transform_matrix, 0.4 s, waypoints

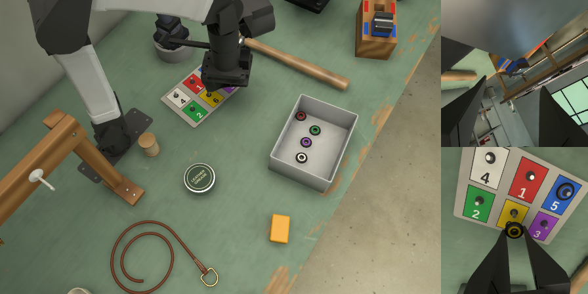R 175 -71 55, 1 3 -100, -42 91 3, 25. L 299 305 144, 76 -7 -65, 54 63 56, 75. Camera 501 -428 701, -30 33 -90, 82 57 -6
right matrix: -0.909 -0.417 0.006 0.175 -0.417 0.908 0.033 -0.071 -0.019 0.027 -0.999 0.055; gripper: 0.025
left matrix: -0.368 0.537 0.759 0.299 0.776 0.627 -0.067 0.305 -0.512 0.564 -0.648 0.144; gripper: 0.075

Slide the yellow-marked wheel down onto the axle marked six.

right matrix: -0.904 -0.427 -0.005 0.166 -0.427 0.904 0.018 -0.073 -0.003 0.019 -1.000 0.050; gripper: 0.022
left matrix: -0.368 0.537 0.759 0.299 0.776 0.627 -0.067 0.306 -0.512 0.564 -0.648 0.144
